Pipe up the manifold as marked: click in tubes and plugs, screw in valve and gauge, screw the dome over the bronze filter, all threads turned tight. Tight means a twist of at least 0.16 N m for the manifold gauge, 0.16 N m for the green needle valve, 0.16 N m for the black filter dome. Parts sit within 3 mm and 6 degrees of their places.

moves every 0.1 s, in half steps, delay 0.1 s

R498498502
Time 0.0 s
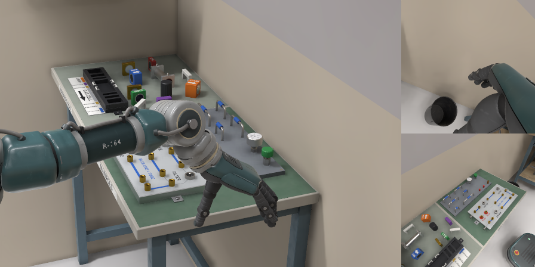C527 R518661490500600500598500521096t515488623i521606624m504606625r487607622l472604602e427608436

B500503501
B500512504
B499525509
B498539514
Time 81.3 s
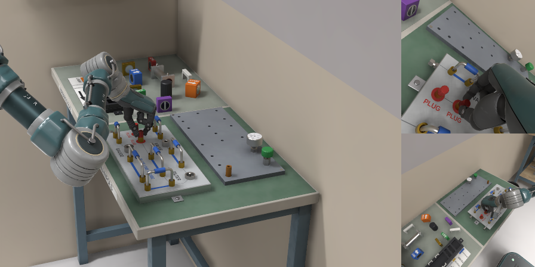C527 R467701648500600501593500536000t515537624i516559625m507545562r490543556l478542550e442670558

R498504502
hold
Rt503528487i505473487
R496502501498500502500t501511496i502489496
Rt500499500i500501500
R496500501
R496496500t500499500i499501500
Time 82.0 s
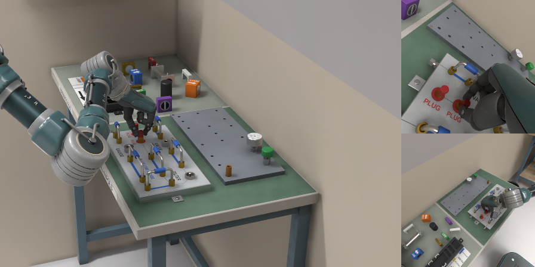C527 R467701648500600500593500536002t515536624i516560625m507545562r490543556l478542550e442670558

R502474498t501498500i500501500
R510450497t500497500i500501500
R542444489500496500500t500490500i500508500m500499504r500498504l500499503
R573458479500492500500t500486500i500513500
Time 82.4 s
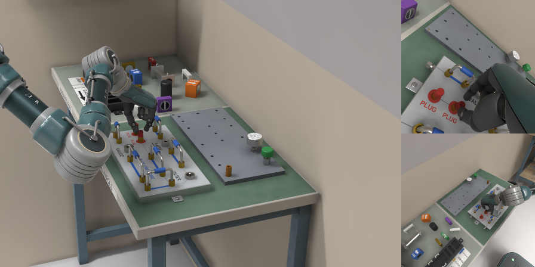C527 R468696648499600500593501536006t515533624i516562625m507545562r490543556l478542550e443669558

R596476472500490500500i499510500m500499508r500498507l501498506
R600490470500486500500m500499507r500500504l500499503
R602496471500484498500m500500506r500500504
R600500470500486498500l500500502e506472483
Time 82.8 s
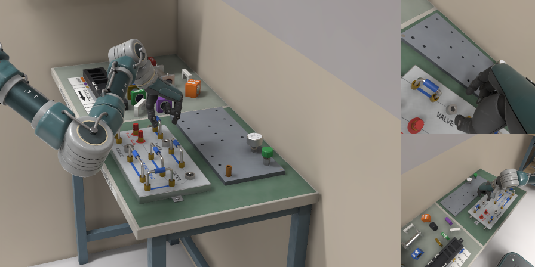C527 R486690643499600499590501543024t515520624i515574625m507543571r490541562l478540556e446662554

R600500470500486498500r500500502
R600500470500486500500m500500501r500500502
R600500470502486500500l501500501
R600498472502484498500r500499501l501500501
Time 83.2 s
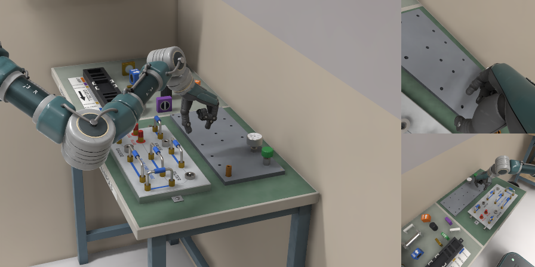C527 R508691636499600499585502552025t515519624i515574625m507543574r490541565l478540558e448657552

R600498470500484498500
R600498470500486498500l500499501
R598500470500486498500
R596500472500488498500
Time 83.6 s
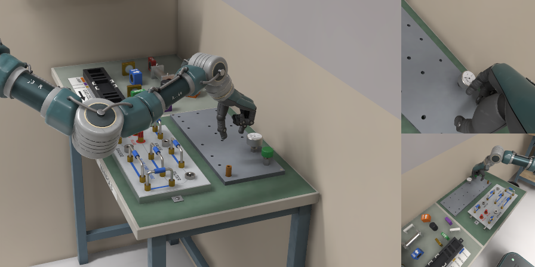C527 R530691630499600500579501561025t515519624i515574625m507543574r490540566l479539559e452653558

R584504476
R563506482498498498500
R532506490
hold
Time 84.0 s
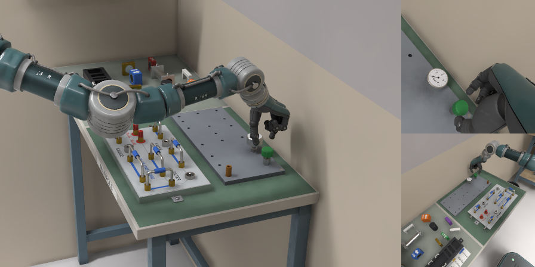C527 R548692624499600500576501565025t515519624i515574625m507543574r490540566l478539559e457648571

hold
R496498500
hold
R498510502
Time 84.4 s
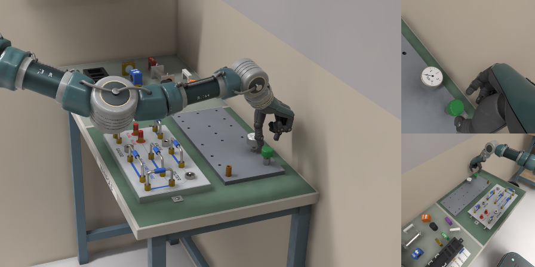C527 R549692624500600500576501566025t515519624i515574625m507543574r490540566l478539559e458647572

R496524501
R496532501
R496530500t500501500i500498500
R496524501t500504500i500496500
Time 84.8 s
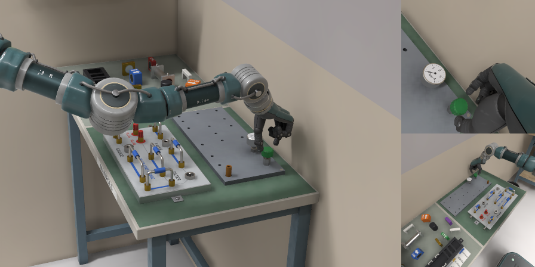C527 R549696624499600499576501565025t515519624i515574625m507543574r490540566l478539559e457649573

R496518501i500495500
Rt500504500i500496500
Ri500496500
R496498501t500503500i500496500
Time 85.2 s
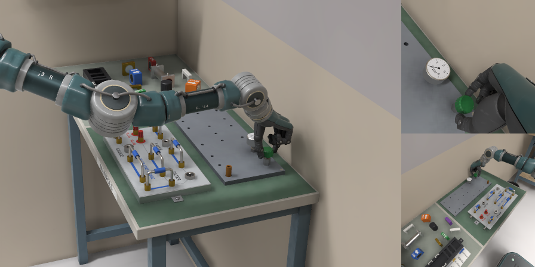C527 R549701624499600499576501565019t515523624i515570625m507543574r490540566l478539559e457650574

Ri500496500
Rt500500501i500495500
Rt500503500i501495499
Rt501511498i502490497m500500497r500500497l501501498
